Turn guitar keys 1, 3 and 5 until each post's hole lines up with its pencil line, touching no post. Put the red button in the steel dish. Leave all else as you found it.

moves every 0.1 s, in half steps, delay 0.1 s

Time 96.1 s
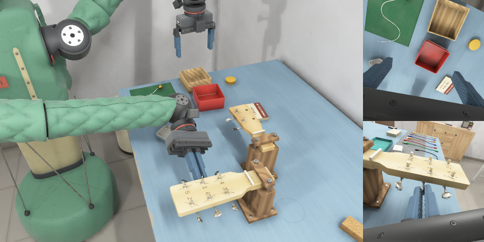C540 R507642364527531409423451460007e377592370 L506616481500600500590500544110e467547601

R499496502472466596500
R500496503472464596500
R500498503471464600505
R500498503470464601500
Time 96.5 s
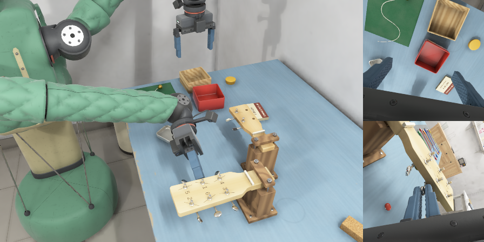C540 R506641364527531409485408464008e379579376 L506616481500600500590500544110e467547601

R500498503471466600500e516474534
R500500503475466595500e511490519
R499500502474468592500e509506508
R497500503473468594500e507512503
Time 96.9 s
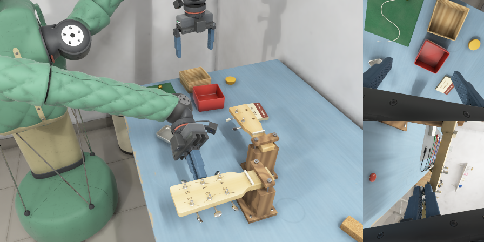C540 R507641364527530409555417489008e381571382 L506616481500600500590500544110e468547601

R497500503478472582500e505528491
R497500503483478566516e503538484
R496500502490486538500
hold
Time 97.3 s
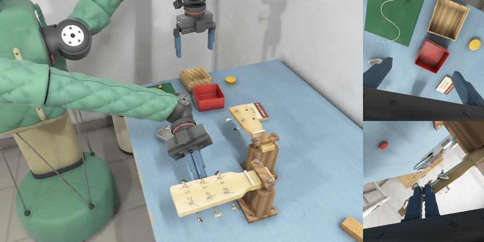C540 R507641364528530409591462515007e380572381 L506616481500600500590500544110e467547601

hold
R497496503
hold
hold
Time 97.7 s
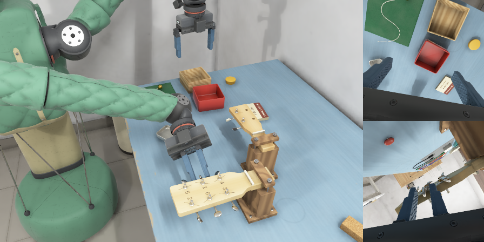C540 R507642364528530409593468518023e380573380 L506616481500600500590500544110e467547601

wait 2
R497496500499500502484
R497496500498498509500
R499496502489488540500
R499496502479476571500e514494521
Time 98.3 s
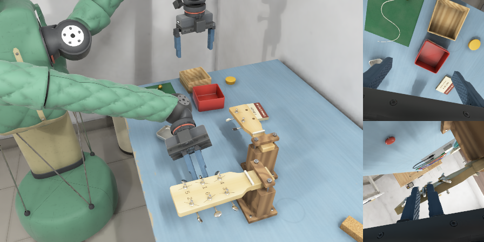C540 R507642364528531409594472520007e380573380 L506616481500600500590500544110e467547601

R496498502475472582500e508520499
R496498502476472578517e502540481
R496498499484482551500e504538485
hold
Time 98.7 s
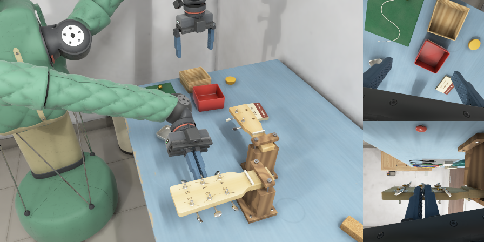C540 R507642364529531409588528537014e380573380 L506616481500600500590500544110e467547601

R496496502509510473500
R497494503522526428500
R497498500531534401500e499578466
R497498497531536394500
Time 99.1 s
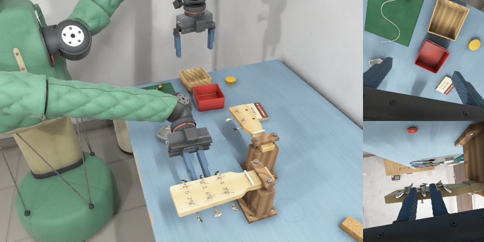C540 R507641365528531409594509532023e379578377 L506616481500600500590500544110e467547601

R496498499531536391500
R497496500531536391500
R499498502532536393500e502598478
R499496502531536394500
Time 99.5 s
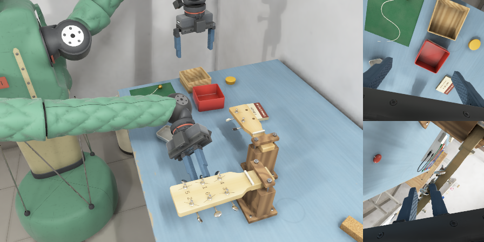C540 R507642364528531409571429497023e377593369 L506616481500600500590500544110e467547601

R497498500531536394500
R497498500530536393500
R496498502531536391500
R496496502531536394500e508582506
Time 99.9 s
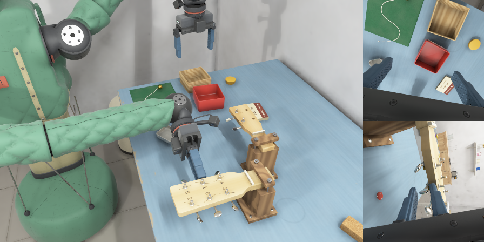C540 R507642364528531409499406467023e375611365 L506616481500600500590500544110e467547601

R497496500530536396500e508548509
R499496502531536394500e508522509
R499494502527532406500e508492509
R497498503520526427484e511470509 Le512502492
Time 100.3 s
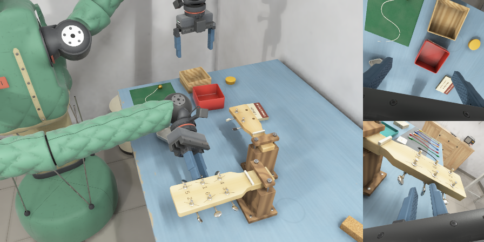C540 R507642364528532409430443458023e375621364 L506616481500600500590500544110e467547601

R497496503512516456500e511460509
R499498502504504485500e508468509
R498492499495492519500e513444513
R497494500484482551500e512432517
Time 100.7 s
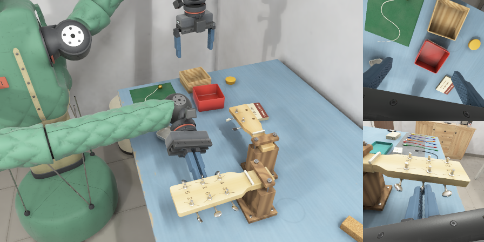C540 R507642364528531409414465462006e375614365 L506616481500600500590500544110e467547601

R499494502477476574500
R499496502473470588500
R499496502471466600497
R499496502469462606500
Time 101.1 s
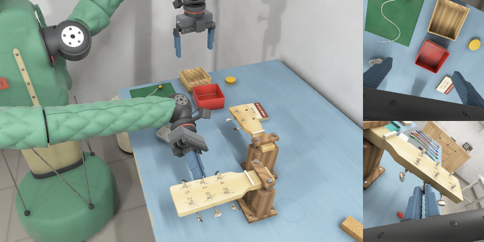C540 R506642364527531409452422459008e376599367 L506616481500600500590500544110e467547601

R500498503468462607500
R500498503470464604505e516456531
R500500503472466598500
R500500503473464601500
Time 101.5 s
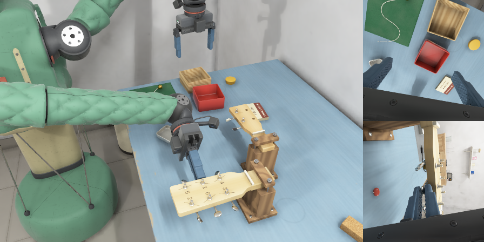C540 R506641364527529408518405475008e378584374 L506616481500600500590500544110e467547601

R500500503472464605500
R499502502471466603500
R497502503472466598500e515478530
R497500503475468595500e510502510 L497496500
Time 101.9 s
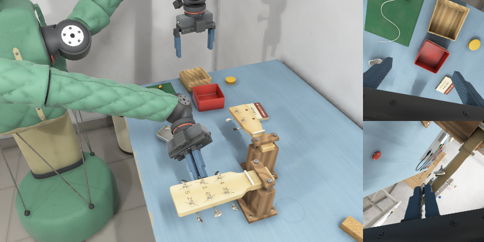C540 R507641364528529409584447509007e380572381 L506616481500600500590500544110e467547601

R496500502475470595500e509512505
R496500502474470592500e507512503
R496500502476472581508e506532489
R496500502481478562517e505538484
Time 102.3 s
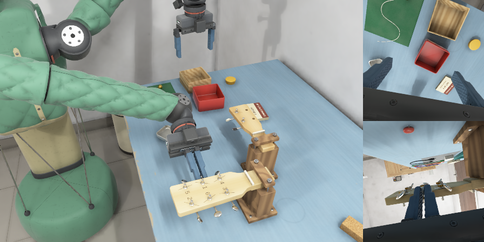C540 R507641364528530409594511533006e380570382 L506616481500600500590500544110e467547601

R497500500490488535500
hold
R497496503
hold
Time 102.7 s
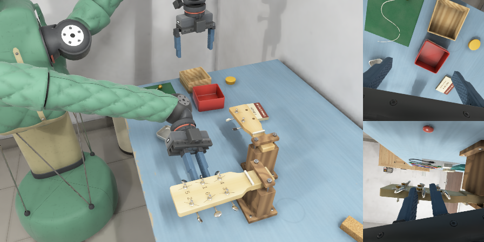C540 R507642364528531409587533538023e380573380 L506616481500600500590500544110e467547601

hold
hold
R491490518501502496500 L499484482500500500460
R484484536504504488500 L503472461501500498460
R481484539511510468500 L506458438500502497460
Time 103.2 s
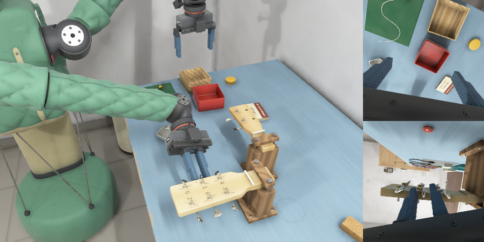C540 R506641365528531409587532538023e380573380 L506615480500600500590500544110e468546600

R480486528515518446500e499536482 L506450420500502497500
R480492515519522435500 L506448410500502497460
R478494505520522437500 L505452404501502496460e569500411
R478494502518520440500 L505456404501504496468e580522410
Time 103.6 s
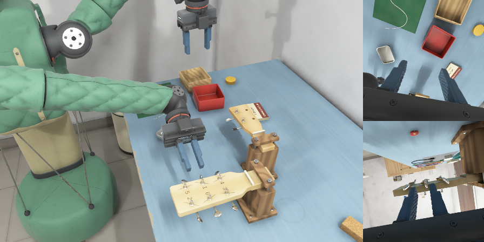C540 R503639371528531409596498529023e378576376 L508606465502600501590498543050e478544587

R480494499516520441500 L507462405501504496500e584534408
R481496498517520444500 L509470409e560506407
R481496495517520444500 L509474409498502496500
R476496491516520441500 L505476404499504494500
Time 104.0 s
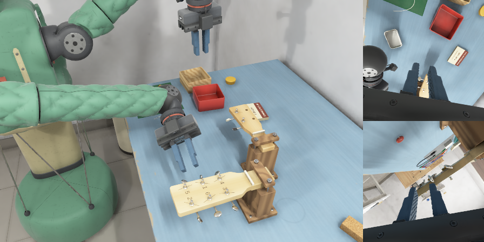C540 R500639371528531409589456513023e374583369 L511599445504600502591495541018e491546569

R474498487518520440500e488522483 L504482393501506493500
R477500484516520441500e490518487 L507488385
R486498489510514462500e498518493 L510496385499504494500
L512502384499504494500
